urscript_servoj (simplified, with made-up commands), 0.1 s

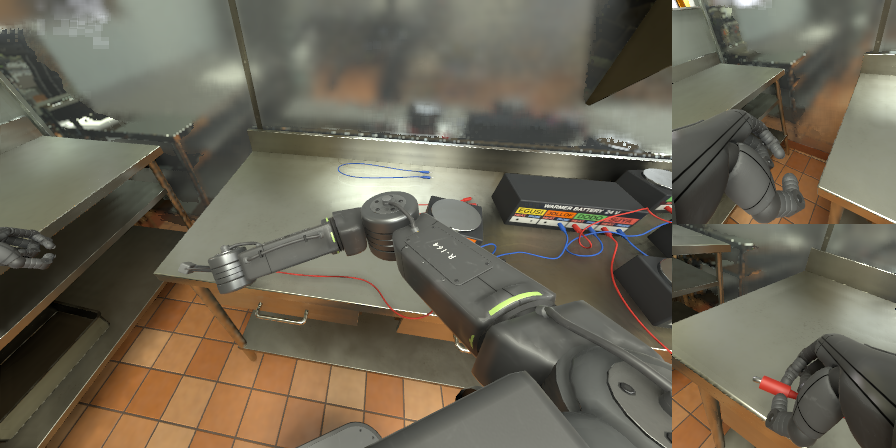R joints 76 7 -101 88 30 -69 128, 551 114 42, 15 43 -89, 94 -34 0, 3, tips 15 27 90, 15 49 91, 5 37 54, -8 35 49, -18 35 45. L joints 112 80 -114 103 85 -38 56, 562 362 209, 20 -51 -84, -94 -34 -2, 10, tips 15 -24 90, 14 -56 92, 5 -36 62, -9 -34 55, -18 -33 50. Torso joints 787. Base. Head -20 45. Camera 131 -25 560, 66 -24 -71, -34 -94 0
right: servoj([1.3264, 0.1187, -1.7640, 1.5323, 0.5232, -1.1979, 2.2261])
right: rq_move(245)
right: set_thumb([0.015, 0.027, 0.090])
right: set_index([0.015, 0.049, 0.091])
right: set_middle([0.005, 0.037, 0.054])
right: set_ring([-0.008, 0.035, 0.049])
right: set_little([-0.018, 0.035, 0.045])
left: servoj([1.9511, 1.3942, -1.9922, 1.7899, 1.4915, -0.6643, 0.9837])
left: rq_move(224)
left: set_thumb([0.015, -0.024, 0.090])
left: set_index([0.014, -0.056, 0.092])
left: set_middle([0.005, -0.036, 0.062])
left: set_ring([-0.009, -0.034, 0.055])
left: set_little([-0.018, -0.033, 0.050])
set_torso([0.787])
set_base([0.000, 0.000, 0.0000])
set_head([-0.3484, 0.7844])

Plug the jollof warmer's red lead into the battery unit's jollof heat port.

right: servoj([1.3473, 0.1275, -1.7484, 1.5581, 0.5449, -1.2188, 2.2162])
right: rq_move(253)
right: set_thumb([0.015, 0.030, 0.089])
right: set_index([0.016, 0.045, 0.090])
right: set_ring([-0.009, 0.035, 0.049])
left: rq_move(223)
left: set_little([-0.017, -0.033, 0.049])
set_head([-0.3457, 0.7845])
